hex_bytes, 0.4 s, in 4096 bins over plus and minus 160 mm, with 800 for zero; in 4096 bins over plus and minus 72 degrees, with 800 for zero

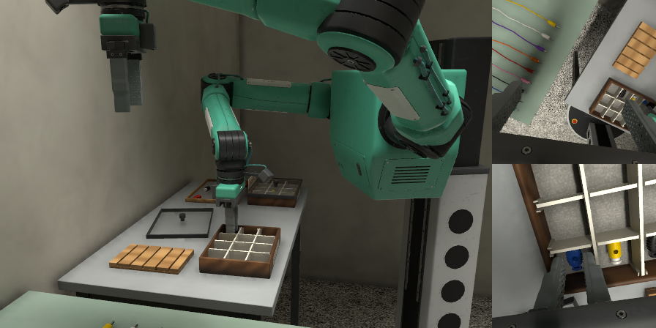R -38 382 955, 0 100 0, -21 0 -98, 20. L -181 45 642, 0 100 0, -10 0 99, 110. Camera 419, 0 22 97, 100 1 0

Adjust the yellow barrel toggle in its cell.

80D9206858018017F9D11800800800800800800000
